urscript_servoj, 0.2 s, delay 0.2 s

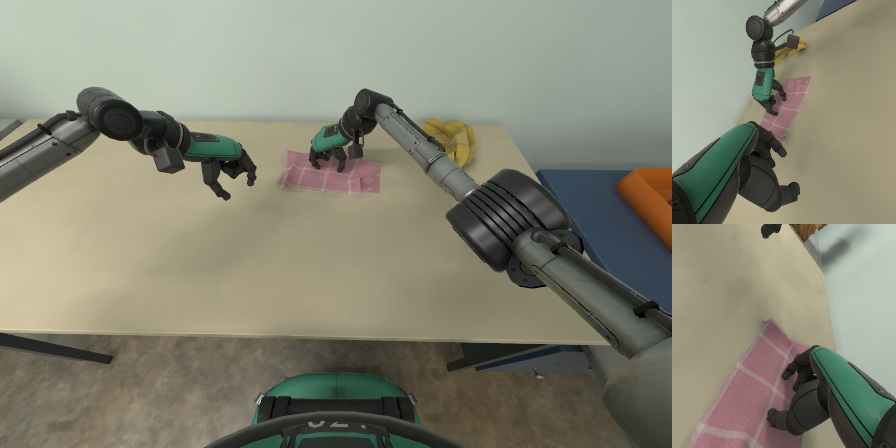R joints 72 -1 -46 35 66 -61 -63, 670 22 795, 17 -4 -98, 21 98 0, 29, tips 14 16 125, 15 77 125, 6 44 74, -10 40 66, -21 39 59. L joints 55 64 -48 112 78 -62 -7, 505 202 885, -1 0 -100, -70 72 0, 25, tips 15 -19 124, 15 -74 125, 6 -43 74, -10 -40 66, -21 -39 59. Torso joints 215. Base. Head 0 45. Camera 147 0 1254, 59 0 -81, 0 -100 0
servoj([1.2560, -0.0108, -0.7942, 0.6192, 1.1454, -1.0699, -1.1010]) # right
rq_move(178) # right
set_thumb([0.014, 0.016, 0.125]) # right
set_index([0.015, 0.077, 0.125]) # right
set_middle([0.006, 0.044, 0.074]) # right
set_ring([-0.010, 0.040, 0.066]) # right
set_little([-0.021, 0.039, 0.059]) # right
servoj([0.9676, 1.1131, -0.8291, 1.9466, 1.3699, -1.0763, -0.1219]) # left
rq_move(190) # left
set_thumb([0.015, -0.019, 0.124]) # left
set_index([0.015, -0.074, 0.125]) # left
set_middle([0.006, -0.043, 0.074]) # left
set_ring([-0.010, -0.040, 0.066]) # left
set_little([-0.021, -0.039, 0.059]) # left
set_torso([0.215])
set_base([0.000, 0.000, 0.0000])
set_head([0.0013, 0.7862])

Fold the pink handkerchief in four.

servoj([1.2557, -0.0184, -0.7909, 0.5894, 1.1510, -1.0613, -1.1229]) # right
rq_move(230) # right
set_thumb([0.015, 0.023, 0.125]) # right
set_index([0.015, 0.070, 0.126]) # right
servoj([0.9701, 1.1086, -0.8298, 1.9409, 1.3700, -1.0789, -0.1241]) # left
set_middle([0.006, -0.043, 0.075]) # left
set_ring([-0.010, -0.041, 0.065]) # left
